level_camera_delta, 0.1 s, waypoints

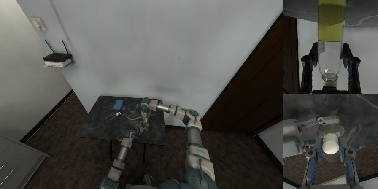R 34 749 484, 0 100 -1, 62 1 78, 31. L 37 823 485, 61 38 69, -75 1 66, 44. Base. Head -23 42. Camera 1661, 0 67 74, 100 0 0

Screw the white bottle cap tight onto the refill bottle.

R499502500501544500470 L500501500499501500495 B500500500 E505499
